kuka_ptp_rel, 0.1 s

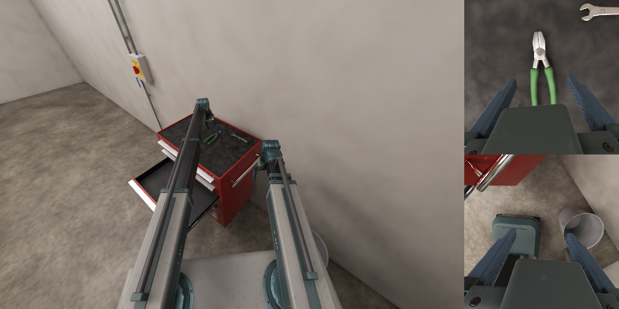R joints 6 13 46 0 -89 -6, 510 -218 1029, 1 -1 -100, 0 -100 1, 80. L joints -6 227 237 8 -79 -36, 954 50 1035, 18 -15 -97, -65 -76 0, 80. Torso joints 778. Camera 42 -8 1730, 68 -6 -73, -9 -100 0

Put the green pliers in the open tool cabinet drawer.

L: PTP_REL {A1 0.02, A2 0.1, A3 0.0, A4 0.12, A5 0.10, A6 -0.05}
SET_torso({t1 -1.8})
